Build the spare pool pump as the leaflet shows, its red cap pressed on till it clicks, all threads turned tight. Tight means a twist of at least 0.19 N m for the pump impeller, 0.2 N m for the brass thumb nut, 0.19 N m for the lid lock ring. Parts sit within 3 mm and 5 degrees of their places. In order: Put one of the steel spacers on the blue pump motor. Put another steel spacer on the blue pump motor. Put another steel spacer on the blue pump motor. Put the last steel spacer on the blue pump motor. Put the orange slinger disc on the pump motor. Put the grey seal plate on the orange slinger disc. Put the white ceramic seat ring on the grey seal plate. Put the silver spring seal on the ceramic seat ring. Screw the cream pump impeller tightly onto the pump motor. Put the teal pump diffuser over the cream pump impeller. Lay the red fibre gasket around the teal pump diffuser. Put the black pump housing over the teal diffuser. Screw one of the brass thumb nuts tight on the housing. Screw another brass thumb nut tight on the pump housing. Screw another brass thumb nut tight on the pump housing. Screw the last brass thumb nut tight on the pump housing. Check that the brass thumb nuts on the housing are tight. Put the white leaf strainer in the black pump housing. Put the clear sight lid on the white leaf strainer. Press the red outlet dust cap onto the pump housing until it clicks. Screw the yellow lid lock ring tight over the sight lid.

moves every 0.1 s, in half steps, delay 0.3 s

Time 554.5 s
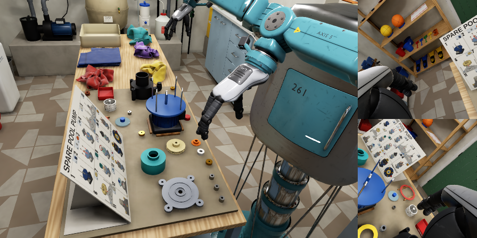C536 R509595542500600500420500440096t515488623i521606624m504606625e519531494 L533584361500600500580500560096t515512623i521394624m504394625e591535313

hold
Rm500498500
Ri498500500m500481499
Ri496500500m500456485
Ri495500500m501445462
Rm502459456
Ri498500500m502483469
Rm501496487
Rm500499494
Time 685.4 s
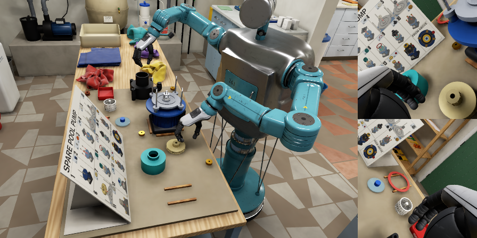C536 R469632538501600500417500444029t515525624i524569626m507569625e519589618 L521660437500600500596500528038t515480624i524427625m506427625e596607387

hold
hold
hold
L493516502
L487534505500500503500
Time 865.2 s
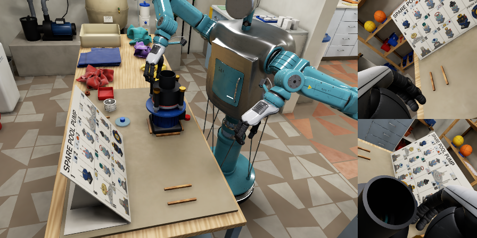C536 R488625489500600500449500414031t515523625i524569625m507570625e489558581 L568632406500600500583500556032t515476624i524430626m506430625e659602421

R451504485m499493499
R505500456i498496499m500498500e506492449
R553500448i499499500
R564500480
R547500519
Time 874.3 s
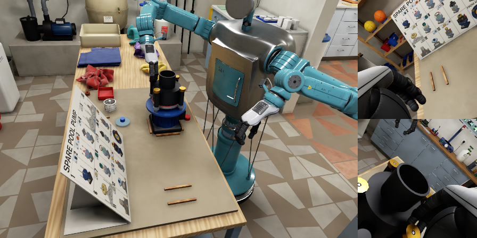C536 R483626492501600496523496403022t515527624i524565626m506563626e480577588 L568632406500600500583500556032t515476624i524430626m506430625e659602421

hold
Rt502524492
Rt502523492i498486495m500490496
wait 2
R500500500500512500500t502525491i497485495m500490496
R500500500500528500500t502528489i496484494m500488495
R500500500500536500500e514462508
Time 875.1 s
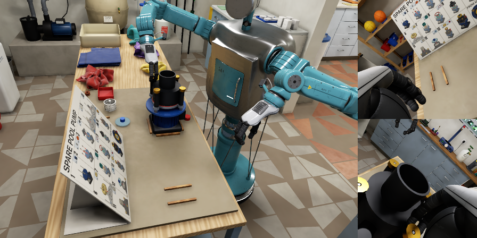C536 R483626492501600496523496403017t515530624i525562625m506561625e480577588 L568632406500600500583500556032t515476624i524430626m506430625e659602421

R500500500500538500500t503523492i497486495m500491496
R499500499500538500500t506526490i497485495m500489495
R497500500500538500500t508529488i497484494m500487494
R497500500500538500500t509533486i496483493m499485493
R497500500500538500500t509532486i496482493e524458486
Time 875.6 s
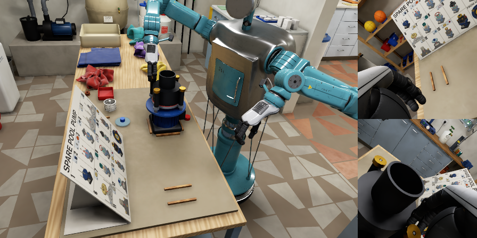C536 R483626492500600496495496400016t511530624i525561625m506562625e482570589 L568632406500600500583500556032t515476624i524430626m506430625e659602421

R499500499501538501500
R499500499501538501500t510532486e516474482
R497498500500538500500e506490484
R497498500500538500500
R497500500500526500500
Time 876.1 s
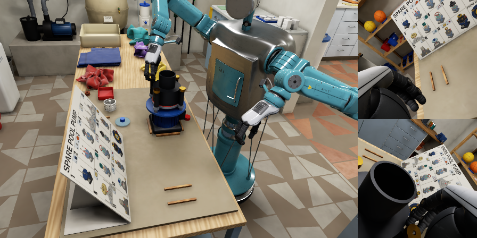C536 R483626492498600497459496409015t511531623i526560625m506561625e488559586 L568632406500600500583500556032t515476624i524430626m506430625e659603421

Rt512532486
hold
hold
R499500499501516501500t512532486i494482493
R499500499501528501500
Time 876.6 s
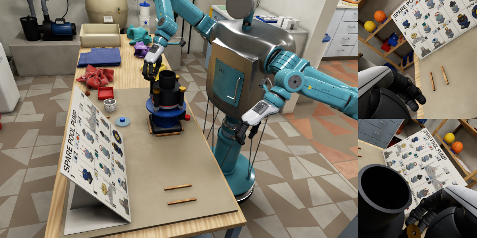C536 R483626492498600496443496418015t511531623i527560625m506561625e489557584 L568632406500600500583500556032t515476624i524430626m506430625e659602421

R499500499500534500500
R497500500500532500500t513533485i495481492
R497500500500520500500
hold
Rt515533485
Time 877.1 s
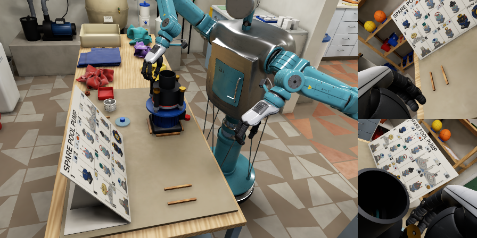C536 R483626492497600497427496432015t511531624i526561626m506561625e492555579 L568632406500600500583500556032t515476624i524430626m506430625e659602421

hold
Rt512525491i495484494m500490495
R500500497500496500500t504509498i498495499m500496499
R500500497501490499500t499500500i500501500m500501500
R500500500501488499500t500499500i500502500m500502500
R500500500500488500500t501499500i500502500m500502500
R501500499500488500500t501499500i500502500m500502500
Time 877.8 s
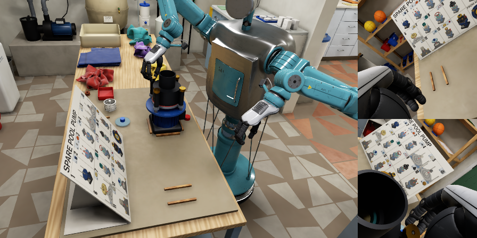C536 R483626492497600497427496432016t511529624i527561626m506561625e491555579 L568632406500600500583500556032t515476624i524430626m506430625e659602421

R500500500500490500500t501496500i500507500m500505500
R500500500500492500500t503494500i498507500m500507500
R500500500500494500500t503496500
Rt503499500i497502499
hold
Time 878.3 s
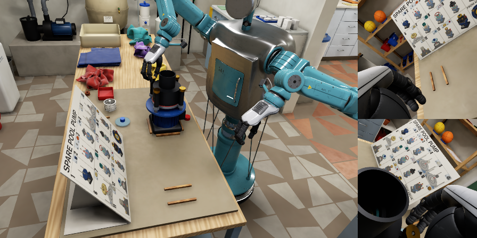C536 R483626492497600497434496425026t512525624i527567626m506565625e490557581 L568632406500600500583500556032t515476624i524430626m506430625e659602421

Rt501501500i499500500
hold
R500502500500496500500
R500500500500482500500
R500500500500464500500
